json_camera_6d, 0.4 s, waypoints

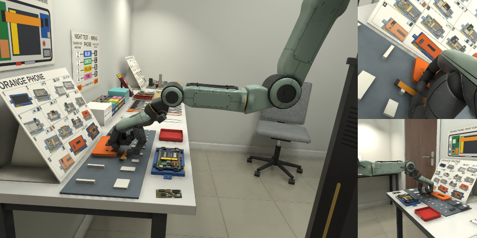R -181 121 857, -16 95 28, -98 -18 5, 0, tips 22 44 129, 24 69 131, 8 53 81, -13 49 72. Base. Camera 376, 8 -96 -27
{"arm": {"position": [-0.181, 0.121, 0.857], "rotation": [-0.096, 0.265, -0.960, -0.982, -0.185, 0.047], "gripper": 0.000, "thumb": [0.022, 0.044, 0.129], "index": [0.024, 0.069, 0.131], "middle": [0.008, 0.053, 0.081], "ring": [-0.013, 0.049, 0.072]}, "base": [0.000, 0.000, 0.000]}

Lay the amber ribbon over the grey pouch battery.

{"arm": {"position": [-0.156, 0.104, 0.854], "rotation": [-0.096, 0.264, -0.960, -0.982, -0.185, 0.048], "gripper": 0.000, "thumb": [0.022, 0.046, 0.128], "index": [0.025, 0.066, 0.130], "middle": [0.008, 0.053, 0.080], "ring": [-0.013, 0.050, 0.072]}, "base": [0.000, 0.000, 0.000]}
